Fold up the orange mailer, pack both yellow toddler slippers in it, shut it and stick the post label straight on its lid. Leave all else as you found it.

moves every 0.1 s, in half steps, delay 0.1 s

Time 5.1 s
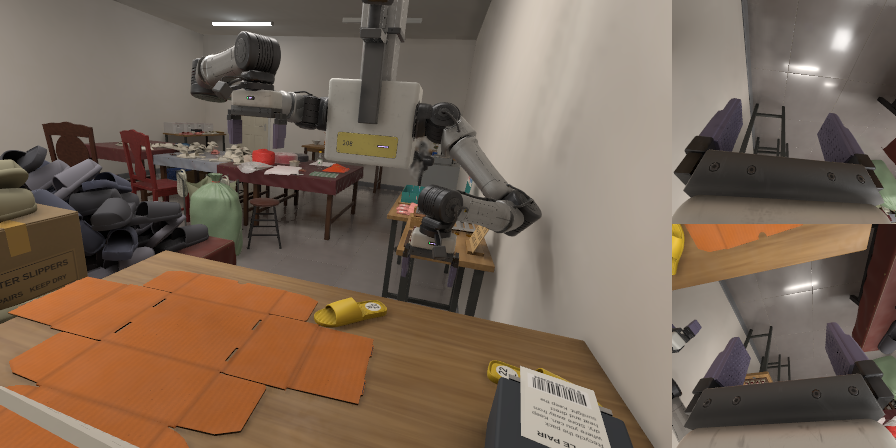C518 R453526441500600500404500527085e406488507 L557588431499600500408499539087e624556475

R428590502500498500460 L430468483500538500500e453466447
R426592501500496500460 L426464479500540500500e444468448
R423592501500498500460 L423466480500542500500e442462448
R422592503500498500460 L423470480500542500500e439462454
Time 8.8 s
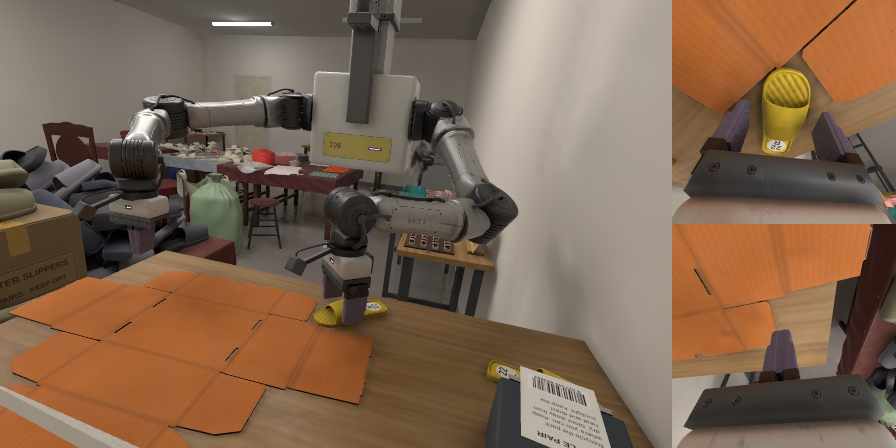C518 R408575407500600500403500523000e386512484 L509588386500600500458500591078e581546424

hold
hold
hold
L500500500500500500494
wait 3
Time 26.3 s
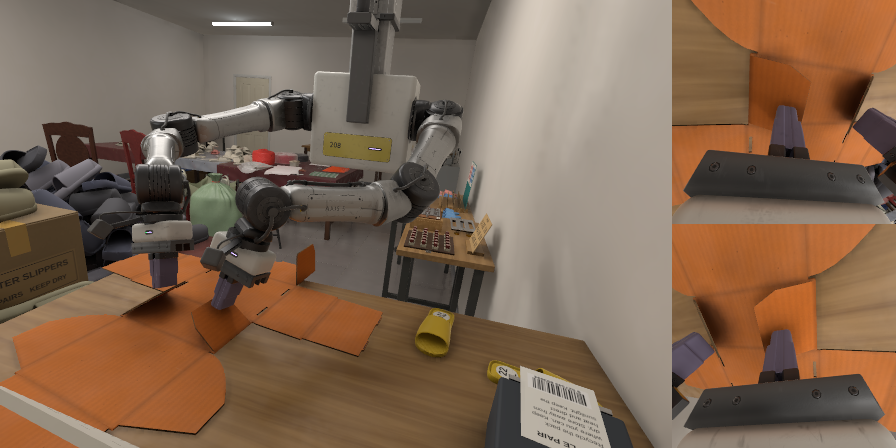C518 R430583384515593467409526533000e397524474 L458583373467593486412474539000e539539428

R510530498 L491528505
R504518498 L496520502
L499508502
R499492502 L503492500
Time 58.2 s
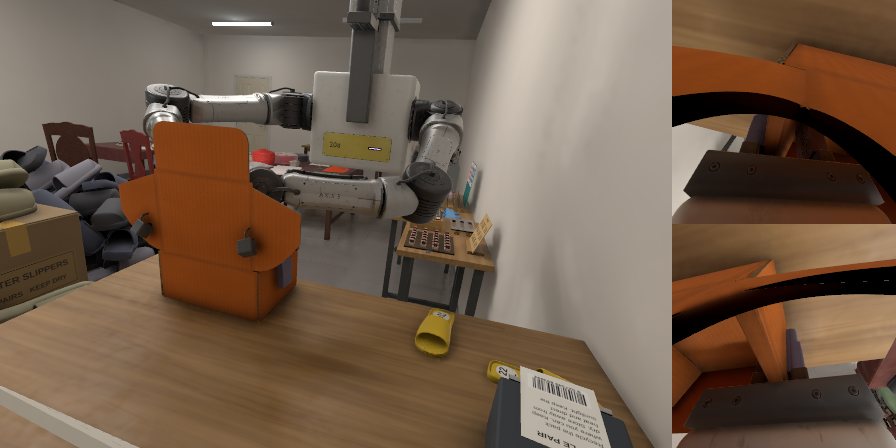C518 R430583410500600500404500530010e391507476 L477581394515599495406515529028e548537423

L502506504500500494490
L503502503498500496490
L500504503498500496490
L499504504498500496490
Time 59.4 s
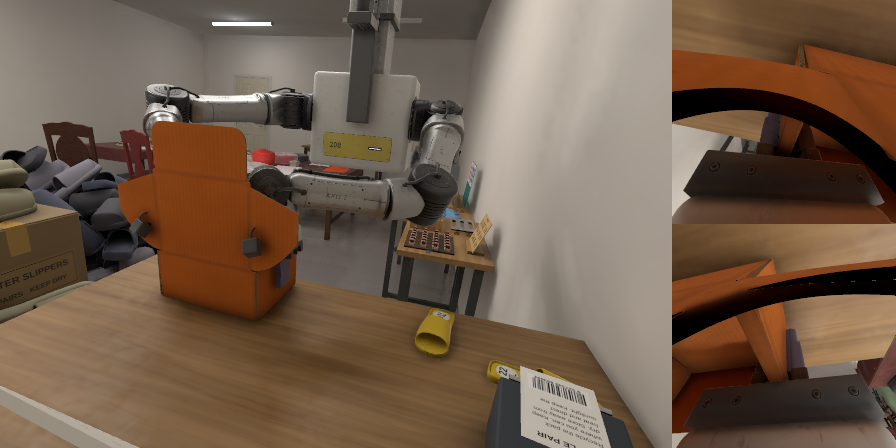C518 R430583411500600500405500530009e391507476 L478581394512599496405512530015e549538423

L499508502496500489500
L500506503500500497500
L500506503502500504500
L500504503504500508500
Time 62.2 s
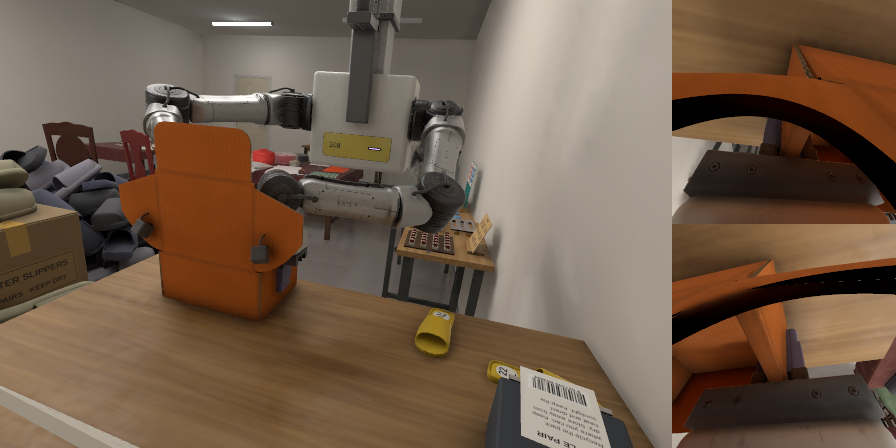C518 R431582410500600500404500528014e392507475 L479583395501600500404501528013e554542424

R500434500 L500432503498500499540
R488402498497506495500 L515404492498490499540e516448474
R482394500493510489500 L534404487500482497540e535426464
R486430501496508492500 L529438490501486498533e529444475
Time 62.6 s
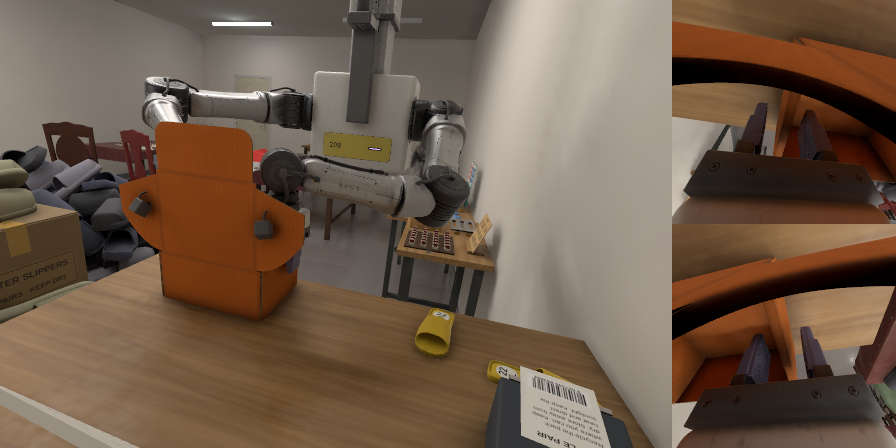C518 R431570410501600499405501530040e390501478 L480570395502600499403502526045e555536421

L513478497e511478491
hold
hold
hold
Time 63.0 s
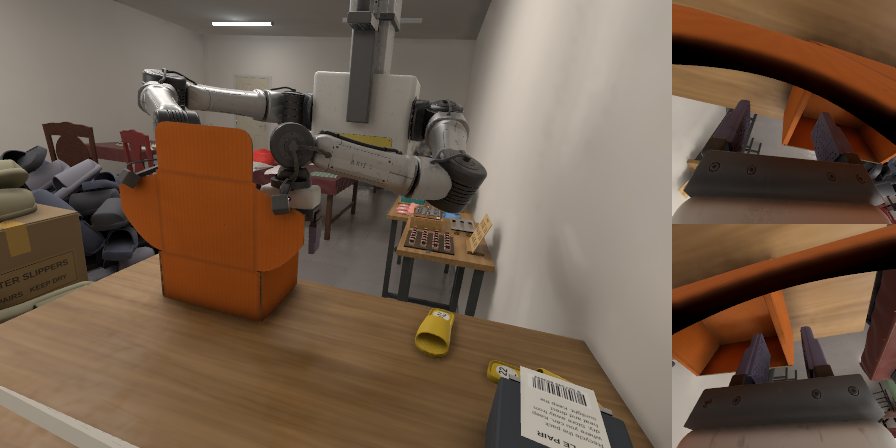C518 R429561410505600497406505533040e387497481 L484562394503600500402503520078e559529417

R500500500
hold
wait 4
R498500496 L498502499
hold
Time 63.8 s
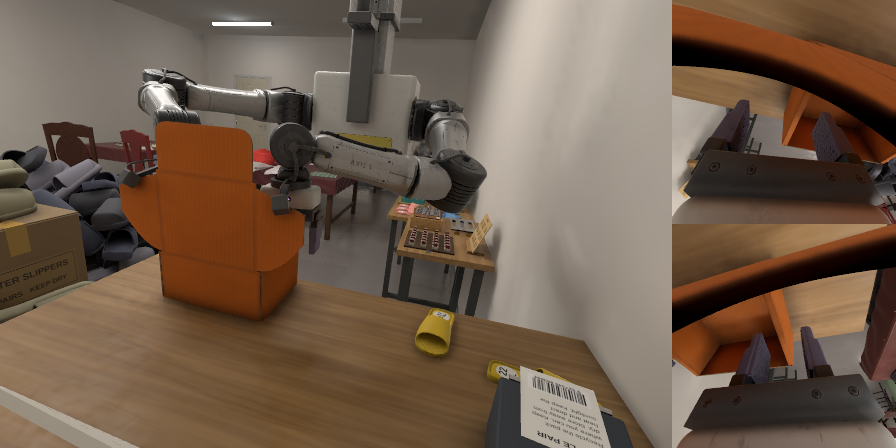C518 R429561410505600497406505533040e387497481 L484562394503600500402503520078e559529417

L498500499
hold
hold
R466474506489518483500 L554490485502476501500e554482488
R432448513480534465500 L607482469502452501500e602476484
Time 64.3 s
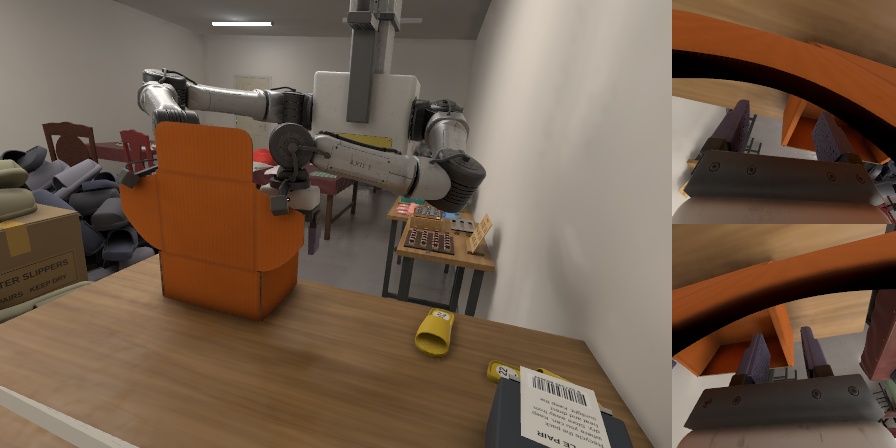C518 R426559410509599494408511537040e385497484 L487561393503600501401502514078e563528416

R417438514478540458500 L630482460503442500500e618468487
R424446512478538461500 L626486462505442497500e606478498
R431452507480534465500 L625488456504446495500e594490506
R442460504483528470500 L620494454501452496500e585494511
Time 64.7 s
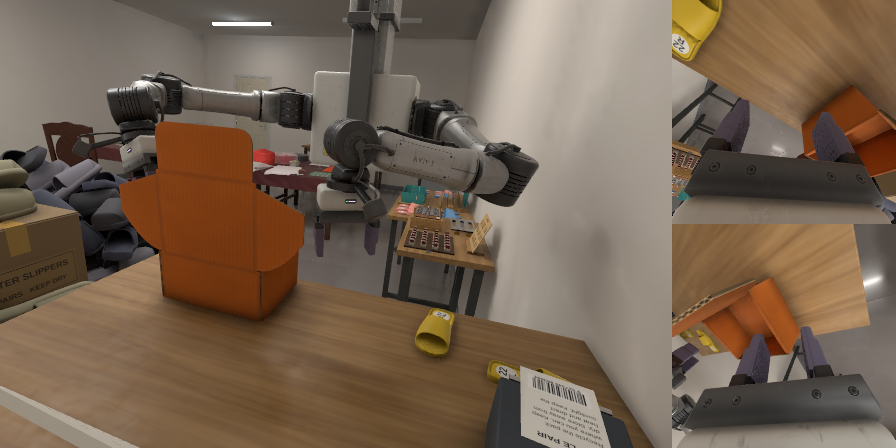C518 R410547413532591472429542556040e374498504 L514558383503600504404504472078e586523415

R453468503487524476500 L617500447501458496500e575494513
R466474503491518482500 L615502440501462496500e565488513
R482486503495510491500 L614504439501466496500
R494496500 L612502438501468496500
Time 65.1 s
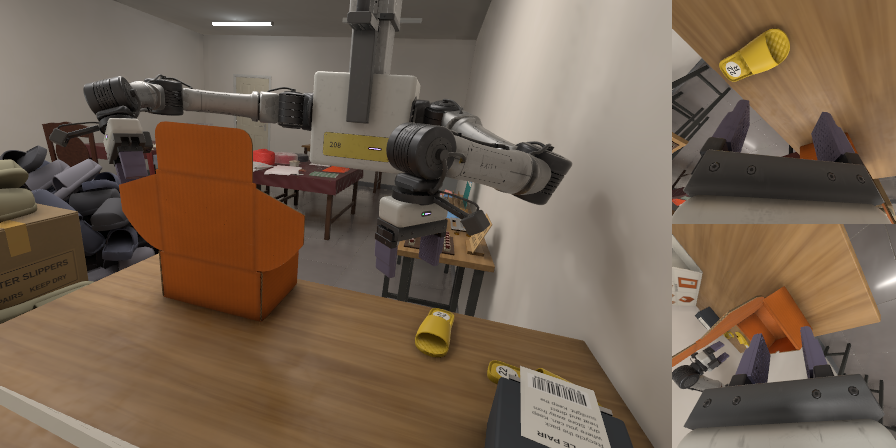C518 R402541414539583461444556561040e371499513 L539558371504600506417507445078e601521418

L612504438501470496500
L612504438501470496500
L611504439501470496500
L610506438501468496500
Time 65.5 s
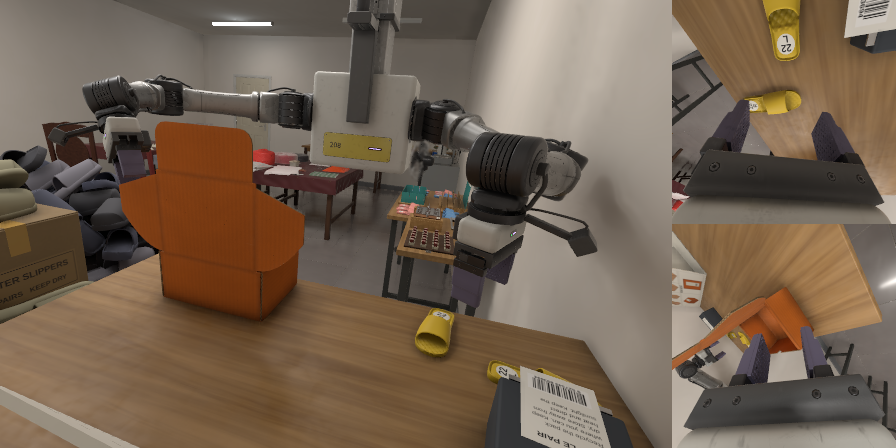C518 R402541414539583460444556561040e371499513 L563559357506599509431510428078e607519420

L608512439500470494500
L598522446500472494500
L565546463500482497500e484500497
L530568480498492499500
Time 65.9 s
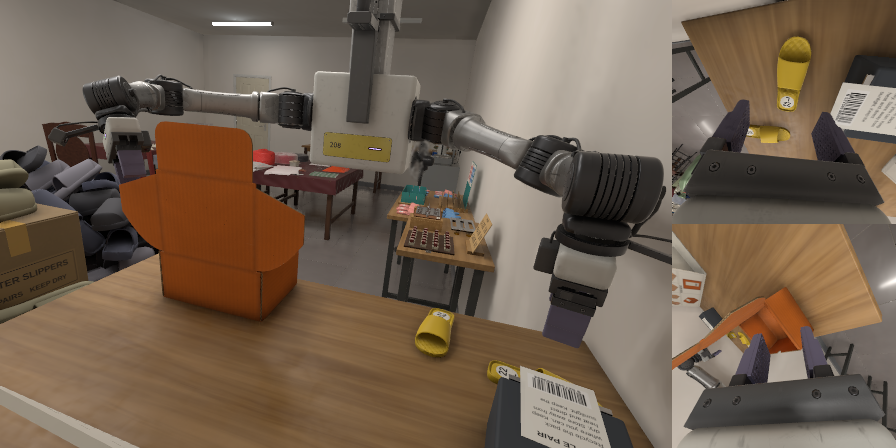C518 R402541413539583460444556561040e371499513 L583565346506599511447512416078e605518419

L508570494
L500556500
L498530499
hold
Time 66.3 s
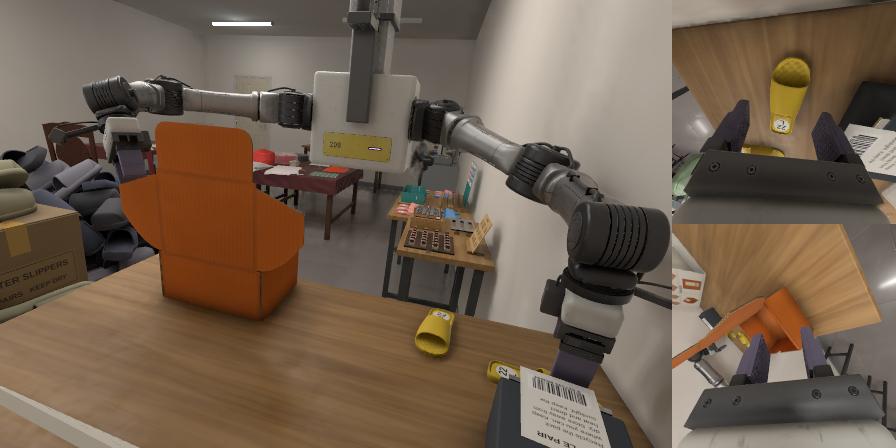C518 R402541414539583460444556561040e371499512 L585576345506599510448512415078e603523419

hold
hold
L503528503500496500500
L506556505500494500500
L503562505
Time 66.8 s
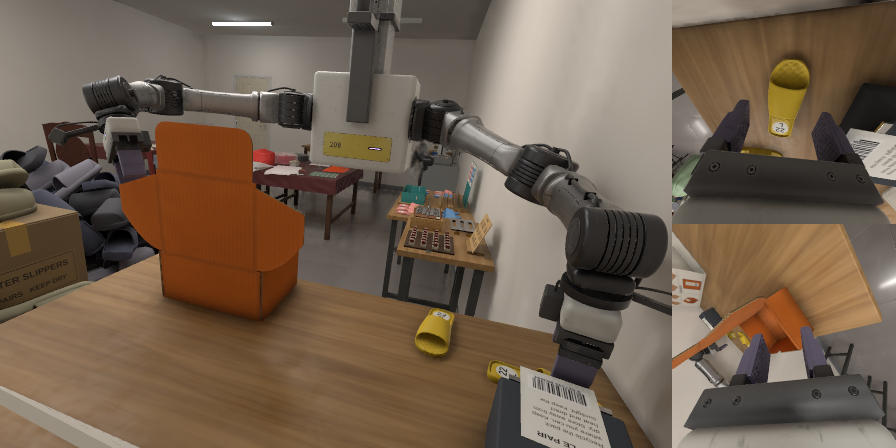C518 R402541413539583460444556561040e371499512 L585580345506599510450512414078e602525419

L500548503500498500500
L498526499
hold
hold
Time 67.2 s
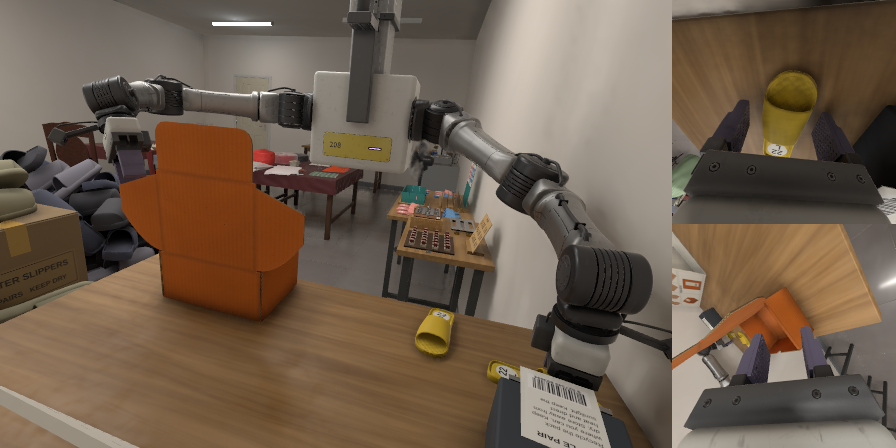C518 R402541413539583460444556561040e371499513 L585589346506599511451512414078e599528419

hold
L500500500
L500500500500500500494
hold
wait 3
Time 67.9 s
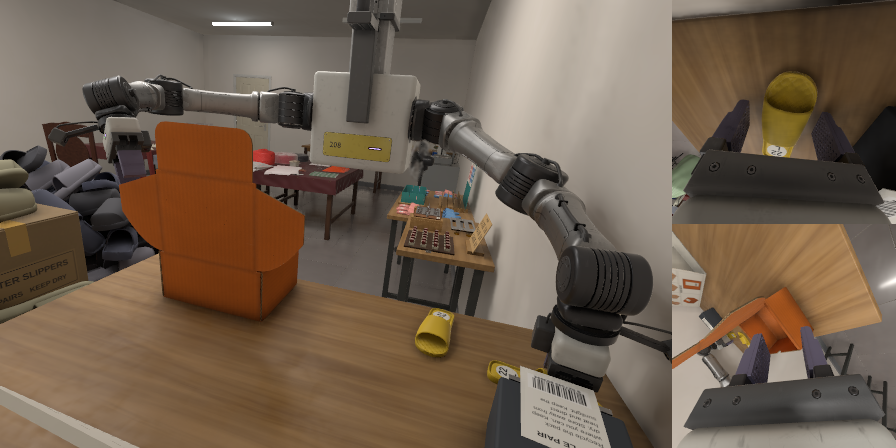C518 R402541413539583460444556561040e371499513 L585589346506599510451512414072e599528419

L500500500500500500494
hold
L500500500500500500494
hold
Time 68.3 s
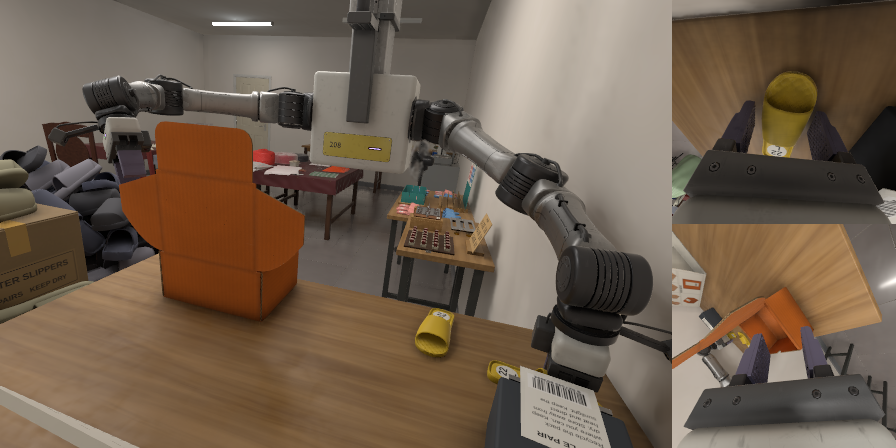C518 R402541413539583460444556561040e371499513 L585589346506599510451512414060e599528419

L500500500500500500494
hold
L500500500500500500494
hold
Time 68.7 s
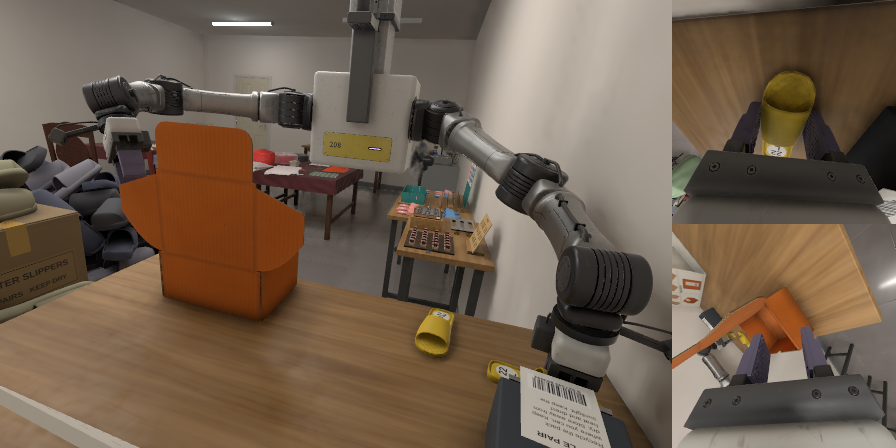C518 R402541413539583460444556561040e371499513 L585589346506599510451512414051e599528419

L500500500500500500494
hold
hold
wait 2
L500466500
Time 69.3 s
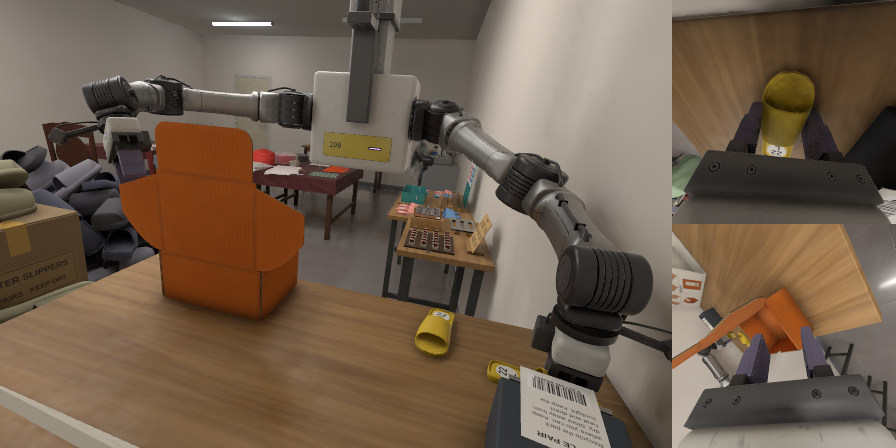C518 R402541413539583460444556561040e371499513 L585589346506599510451512414050e599528419

L499428502
L491396505500508500500e538456501
L472390515500518503500e539454504
L438414534499538504500
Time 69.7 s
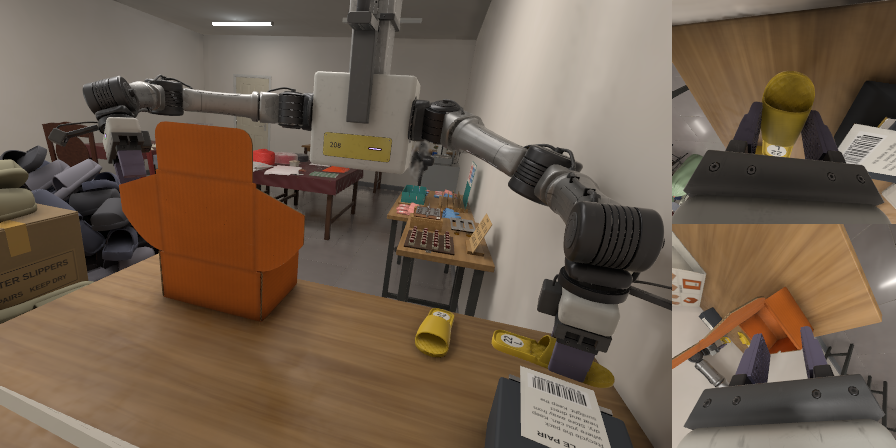C518 R402541413539583460444556561040e371499513 L582569347506599509445511417051e607520420

L406450549499556507500
L389476561499568507500
L385486563499574507500
L387490559499582507500e484504494
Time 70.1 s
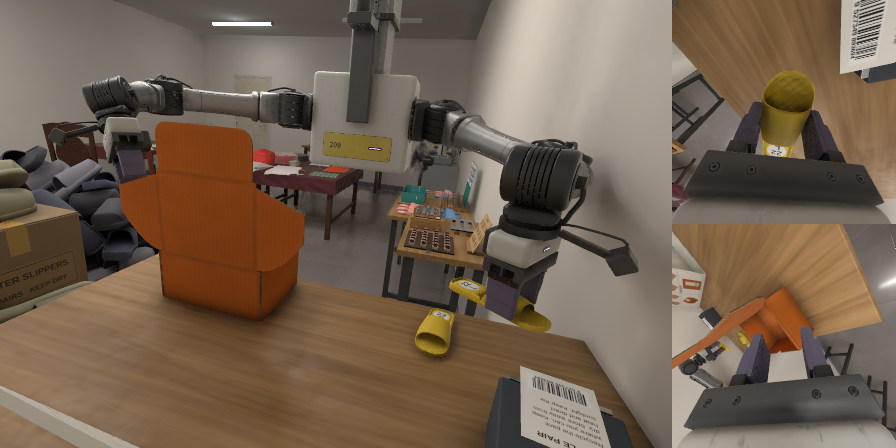C518 R402541414539583460444556561040e371499513 L561561359505600505413507451050e609520421

L391492558499588504500e475500489
L402494554497594503500e475498489
L416494547496594502500e476498491
R500500500 L423492542496594502500e475494489
